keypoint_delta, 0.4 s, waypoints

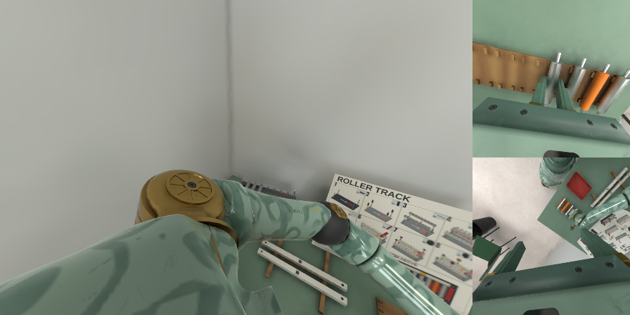R 362 87 -140, 0 100 0, -31 0 95, 110. L 398 621 44, 0 100 0, -53 0 -85, 19. Base. Head 72 32. Camera 1442, 0 53 85, 100 0 0

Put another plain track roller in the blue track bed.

R500500500500500500500500500 L488450526509499516489499484 B500500500 E500500
